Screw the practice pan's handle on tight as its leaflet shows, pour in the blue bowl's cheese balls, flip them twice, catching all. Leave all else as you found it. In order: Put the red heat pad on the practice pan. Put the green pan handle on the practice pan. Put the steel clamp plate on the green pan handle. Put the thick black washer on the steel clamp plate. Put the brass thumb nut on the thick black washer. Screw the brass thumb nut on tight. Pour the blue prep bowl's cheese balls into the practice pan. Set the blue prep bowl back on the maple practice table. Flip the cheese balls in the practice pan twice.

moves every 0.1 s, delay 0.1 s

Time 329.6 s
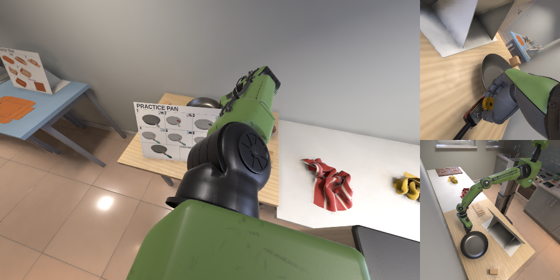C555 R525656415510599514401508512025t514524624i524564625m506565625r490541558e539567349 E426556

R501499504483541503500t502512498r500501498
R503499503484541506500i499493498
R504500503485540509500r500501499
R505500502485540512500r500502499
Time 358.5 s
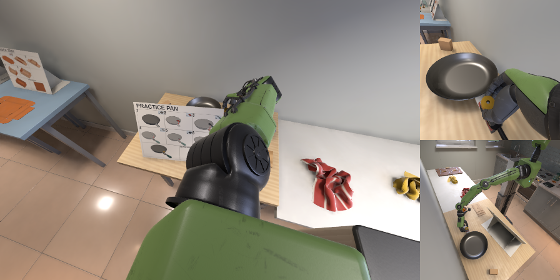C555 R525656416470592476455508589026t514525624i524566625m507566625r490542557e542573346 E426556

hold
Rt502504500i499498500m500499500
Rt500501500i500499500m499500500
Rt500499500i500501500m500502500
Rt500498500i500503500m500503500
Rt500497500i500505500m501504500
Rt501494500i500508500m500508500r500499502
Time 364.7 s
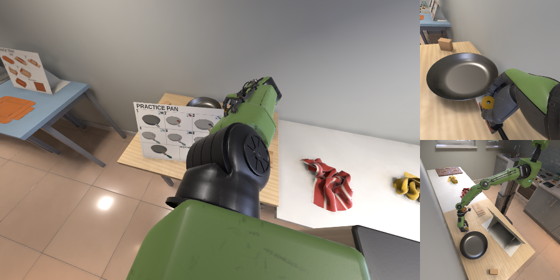C555 R525656416469592476455508589025t515525624i524565625m506565625r490543555e542574346 E426556

hold
Rt500507499i499496499m500497499
Rt500502500i500499500m500499500
Rt500499500i500501500m500501500
Rt500498500i500502500m500503500
Rt500497500i500504500m500504500
Rt500495500i500507500m500507500r500500501
Rt500494500i500509500m500508500r500499505
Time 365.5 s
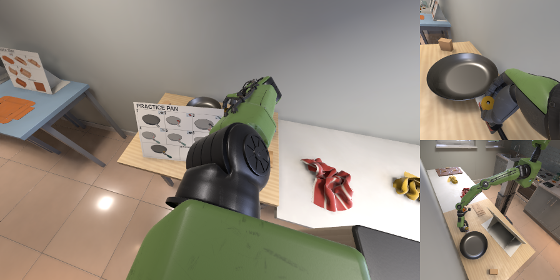C555 R525656416469592476455508589033t515521624i524569626m506569625r490543556e542574346 E426556

Rt500497500
Ri500503500r500499505
Rr500499505
R499499500501497498500r500499505
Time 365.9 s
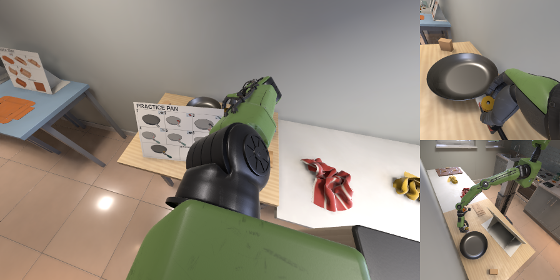C555 R525656416469592476455508589042t515518624i524576626m506575625r490541562e542574346 E426556

R498498500505488492500r500499504
R496497499509477486500
R495498498513468483500
R495500497515462484500
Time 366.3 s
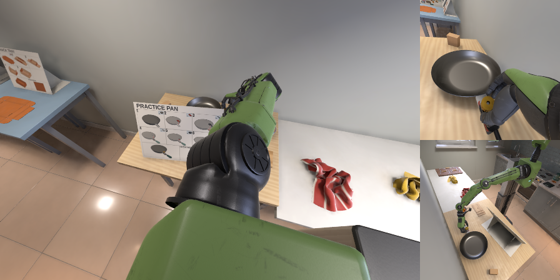C555 R525656416491598482433508574042t515518624i524576626m506575625r490540566e540569348 E426556

R497500495516459487500
R498500495516458490500
R499500495517457493500
R500500495517459496500
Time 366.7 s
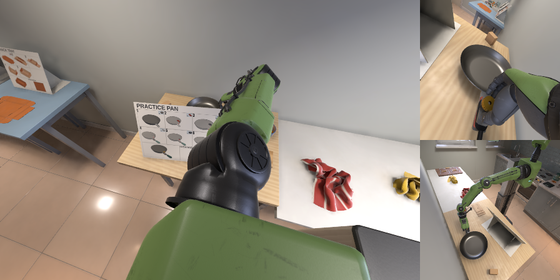C555 R524656415510599503406508532042t515518624i524576626m506575625r490540566e539566350 E426556

R501500496516464499500
R501500497513472500500
R501500498508484500500
hold
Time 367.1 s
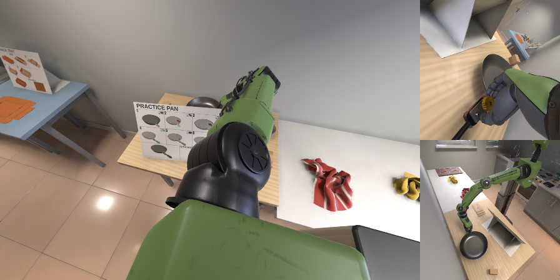C555 R524656415504596528401509486042t515518624i524576626m506575625r490540566e540568349 E426556

hold
R499500499t500502500i500498500m501499500
Rt500505500i500494500m501496500
R500500499t500505500
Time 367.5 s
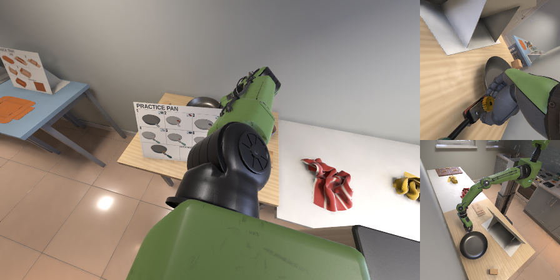C555 R524657415504596528401508485037t515521624i524572626m507573625r490540566e540568349 E426556

R500500499499502500500t500505500i500494500m500496500
R500500500495511500500t500504500i500494500m500496500
R499500502490521500500t500504500i500494500m500496500
R499499504486532501500t500505500i500494500m500496501
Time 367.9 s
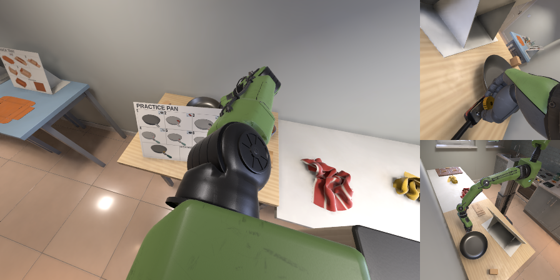C555 R524657415509598518400508505027t515524625i524565626m507568625r490540566e539567349 E426556

R500499505483540502500t500500499i500493500m500496501
R501499505482544505500t501499500i500499500m500495500
R502500505483544508500t501505499i499496499m500498499
R504500504486539510500t501512498i499496498m499497498r500500498
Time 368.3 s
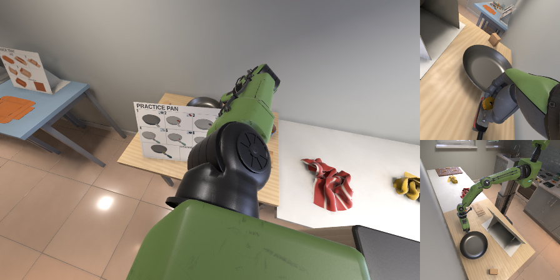C555 R525657415502599489420509560026t514524625i524563626m507567626r490540566e539567349 E426556

R504500503489532510500t501516497i499494498m499495498r500500497
R503500501493519507500m499494497
Rt501512497i499494498m500493497r500500497
Rm500492497r500500497
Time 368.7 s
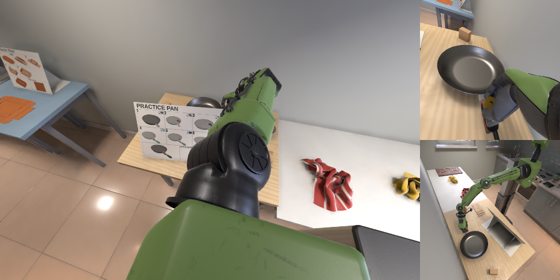C555 R525656416490598481435508576023t514527624i524563626m506568625r490541562e541569348 E426556

hold
Rt501509498i499495499m500494499
Rt500503500i500498500m500498500r500500501
Rt500499500i500501500m500501500
Rt500498500i500502500m500502500
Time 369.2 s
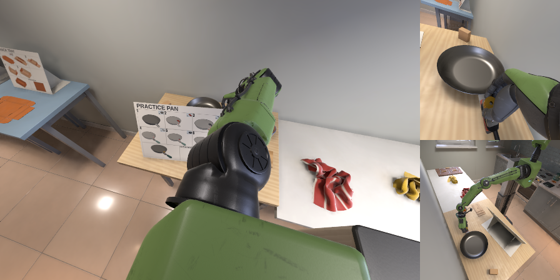C555 R525657416491598481435508576024t514526625i525563626m506568626r490540561e541569348 E426556

Rt500497500i500503500m500503500
Rt500496500i500504500m500504500
R500500500t500493500i500512499m500509500r500500502
Rt501494500i499511499m500510500r500500503
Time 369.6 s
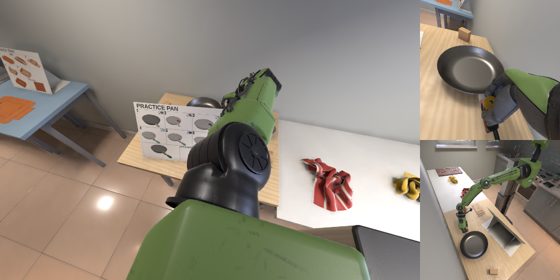C555 R525656416491598481435508576035t514522625i525569626m507574625r490541562e541569348 E426556

Ri499507500m500505500r500500503
Ri499501500m500498500r500500503
R500499500501499499500
R499499499503492497500
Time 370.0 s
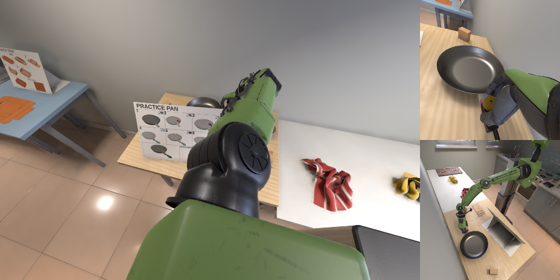C555 R525657416491598481435508575044t515518625i524576625m507577625r490540566e541568348 E426556

R498499499507484494500
R498499499510476492500
R499499499511472492500
R500499498511474494500
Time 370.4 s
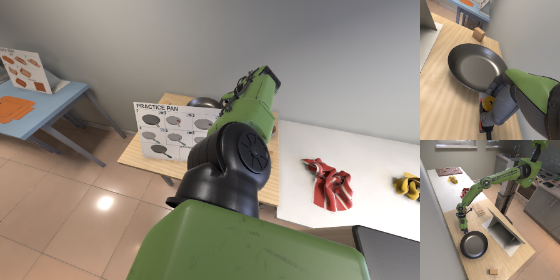C555 R525656416505600493416508553043t515518625i524576625m507576625r490540566e539567349 E426556

R500499498509478496500
R500499499506487498500
hold
hold
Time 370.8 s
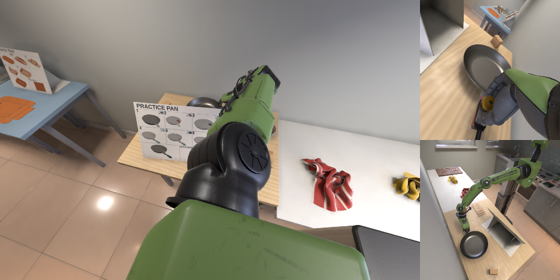C555 R525656416509600504407507535043t515518625i524576625m507576625r490540566e539567349 E426556

R500499499500500500500
hold
Rt500505500i500496500m500496500
Rt500506500i500495500m500495500
R500500500m500495500
Rt500505500i500495500m500495500
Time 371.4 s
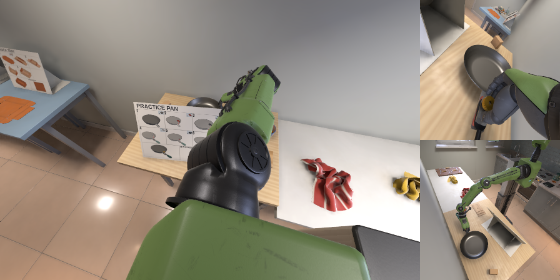C555 R525656416509600503406507535035t515522625i524572625m506572625r490540566e539567349 E426556

Rt500504500i500496500m500495500
Rt500505500i500495500m500495500
Rt500502500i500495500m500497500
Rt500500499i500495500m500500499
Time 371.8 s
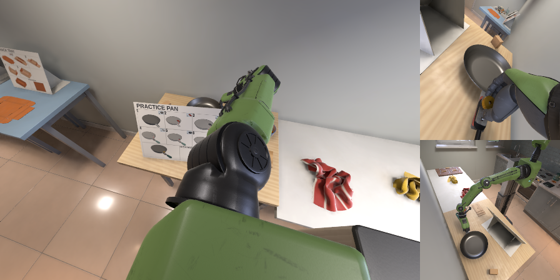C555 R525656416509600504407507535027t515525625i524567625m507568626r490540566e539567349 E426556

Rt500507498i500498499m500496498
R501500499t501517495i499494498m499492497r500500497
Rt502521495i499493498m499490497
Rt502519495r500500497
Ri498492498r500500497
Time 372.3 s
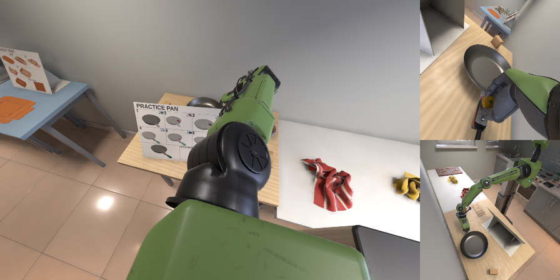C555 R525656416509600503407507535024t515528624i524567625m506567625r490540563e539567349 E426556

Rt501517495i498491497
Rt501518495r500500497
hold
R500499500500501500500r500501497
R500499500498504501500
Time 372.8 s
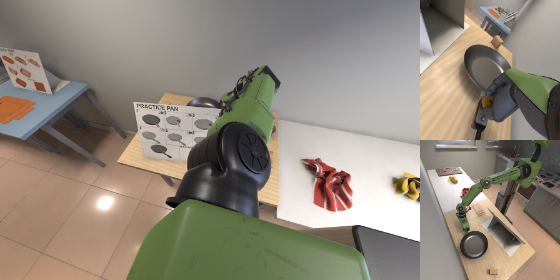C555 R525656416509600503407507535024t515528624i524566625m506567625r490541559e539567349 E426556

R500499500497509501500
R501499501495513502500r500501498
R501499501494516503500
R501500502493517504500
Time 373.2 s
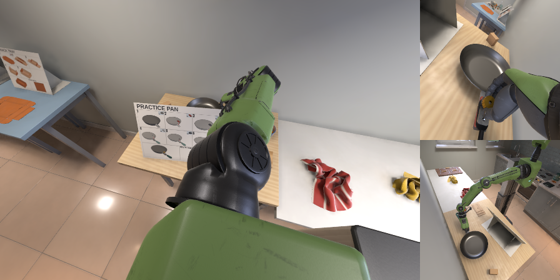C555 R525656416505600495414507550024t514528624i524566625m506567625r490542557e540567349 E426556

R501499501494517504500t503520493i499490497m500489496r500501499
R502500501494517505500t503521493
R502500501494517506500
R502499501494515506500t502522493i498489497m500489496
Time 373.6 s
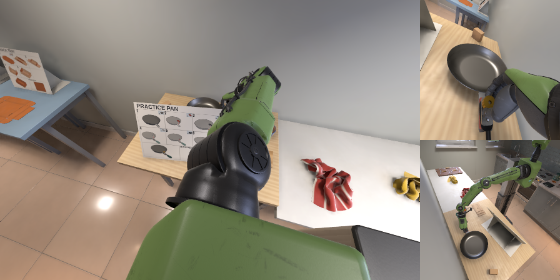C555 R526657416496599486428507569023t515528624i524566625m506567625r490543556e540568348 E426556

R501499500495512505500
R501499500m500488496
Rt503523493
Rt503524492i498488497
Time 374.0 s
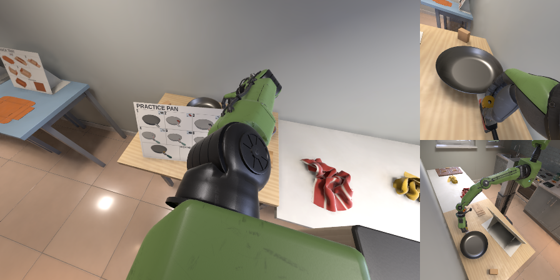C555 R526656416490598483435507576023t514528624i524566625m506567625r490543556e541569348 E426556

hold
Rt502519494i498491497m500491497
Rt501506499i499497499m500497499
Rt500499500i500501500m500501500
Rt500498500i500502500m500502500
Rt500497500i500503500m500503500
Rt500496500i500504500m500504500
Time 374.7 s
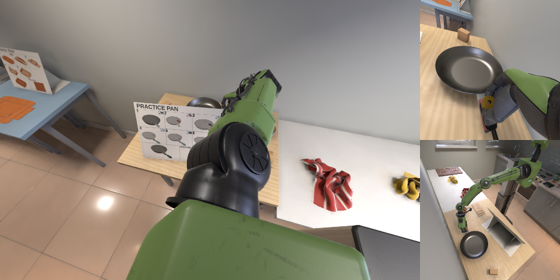C555 R526656416490598483435507576029t514525624i524569626m506569625r490543556e541569348 E426556

Rt500492500i500508500m500508500r500498504
Rt501493500i500506500m500505500r500499505
Rr500499505
Rr500499506
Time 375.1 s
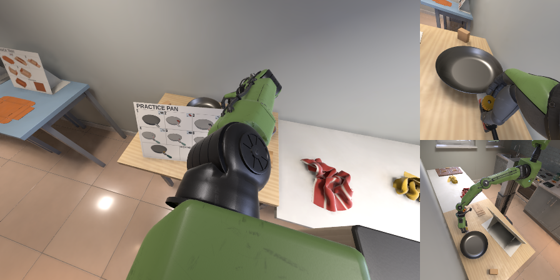C555 R526656416490598482435507576043t515518624i524576626m506576625r490542560e541569348 E426556

hold
Rr500499504
hold
R499500500503493497500
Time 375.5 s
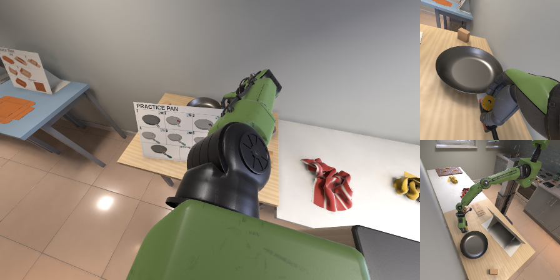C555 R526656416490598483434507575043t515517624i524576626m506576625r490540566e541569348 E426556

R498500499506485494500
R497499499509478492500
R497499499511474492500
R497500498512471493500
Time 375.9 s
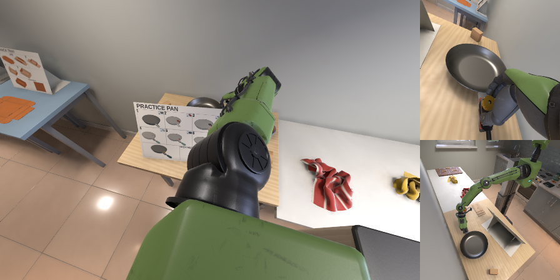C555 R525656417505600496414506551043t515517624i524576626m506576625r490540566e540567349 E426556

R498500497511472494500
R499500497510475495500
R500500498509479497500
R500500498505487499500
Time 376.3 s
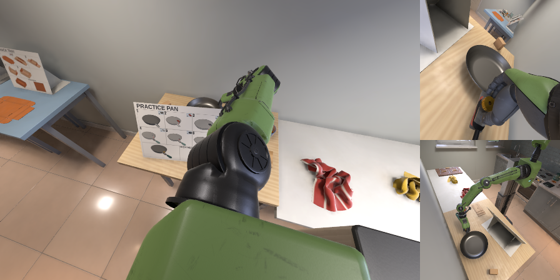C555 R525656416510599511403507523043t515517624i524576626m506576625r490540566e539567349 E426556

hold
hold
R500499500500500500500
Rt500504500i500495500m501496500
R500500500t500505500
